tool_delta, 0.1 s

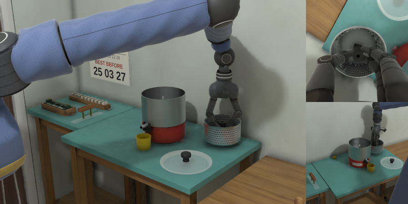R 251 606 1516, 0 100 -1, -99 0 14, 18, tips 0 -21 176, 15 20 177, -15 19 178. Camera 684, -1 32 95, 100 3 0

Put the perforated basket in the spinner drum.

R501500451500500505485t500511496i500493498m500491497
